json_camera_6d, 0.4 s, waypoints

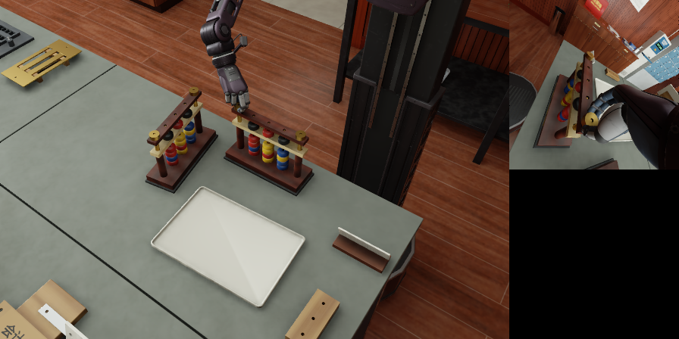R -43 -180 1314, 0 65 76, 48 67 -57, 19, tips 14 23 104, 19 55 105, 5 55 105, -8 34 51, -17 33 46. Base. Camera 1061, -1 -66 -75
{"arm": {"position": [-0.043, -0.180, 1.314], "rotation": [0.879, -0.364, 0.307, 0.476, 0.666, -0.574], "gripper": 0.019, "thumb": [0.014, 0.023, 0.104], "index": [0.019, 0.055, 0.105], "middle": [0.005, 0.055, 0.105], "ring": [-0.008, 0.034, 0.051], "little": [-0.017, 0.033, 0.046]}, "base": [0.000, 0.000, 0.000]}

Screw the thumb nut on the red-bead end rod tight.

{"arm": {"position": [-0.041, -0.180, 1.313], "rotation": [0.933, 0.264, -0.245, -0.360, 0.702, -0.614], "gripper": 0.005, "thumb": [0.015, 0.034, 0.101], "index": [0.019, 0.052, 0.104], "middle": [0.005, 0.050, 0.103], "ring": [-0.008, 0.034, 0.048], "little": [-0.018, 0.034, 0.043]}, "base": [0.000, 0.000, 0.000]}
